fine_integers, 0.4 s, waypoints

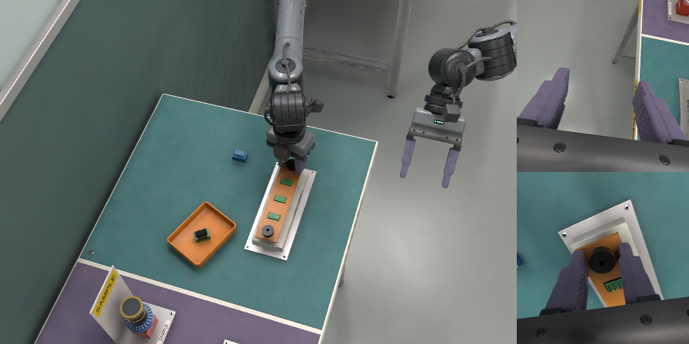R 485 -205 69, -1 0 -100, 39 92 0, 35. L 592 71 238, 74 -13 -66, -17 -99 0, 68. Base. Camera 1259 -64 1302, -51 -15 -85, -15 98 -8
48509,-20485,6880,-6279,-30731,57,3469,59191,7088,23750,27857,-2356,12617,6846,0,0,0

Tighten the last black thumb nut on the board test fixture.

48544,-20497,6928,7473,-30473,5,3469,59196,7086,23754,27881,-2556,12692,6846,-1,-13,1
